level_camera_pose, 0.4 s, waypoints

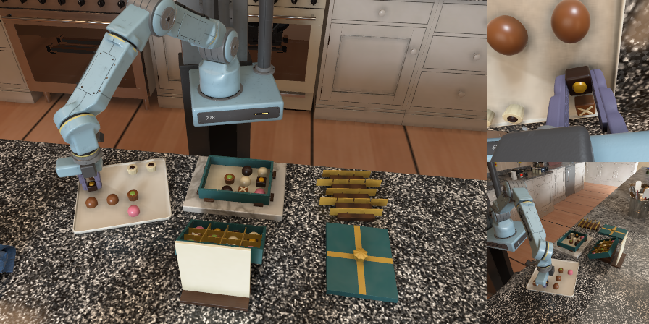R -383 735 772, 0 100 0, -97 0 -23, 23. Base. Camera 761, 0 65 76, 100 0 0
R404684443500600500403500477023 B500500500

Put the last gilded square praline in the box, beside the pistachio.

R417670445500600500403500477017
